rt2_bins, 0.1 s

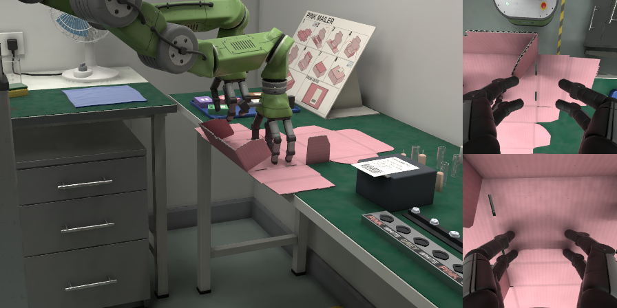R 533 -39 770, 1 0 -100, -2 100 0, 80, tips 19 -48 147, 18 48 146, -18 48 147, -18 -47 147. L 484 118 830, 1 0 -100, -2 100 0, 60, tips 18 35 136, 18 -41 142, -18 -34 134, -18 34 134. Base. Camera -136 -1403 1281, 36 87 -32, 93 -38 2

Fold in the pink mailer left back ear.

0 128 128 128 128 128 128 88 128 128 128 128 128 128 128 128 128 128 128 128 142 136 126 126 128 128 144 128 128 128 128 128 128 128 128 128 128 126 126 128 128 128
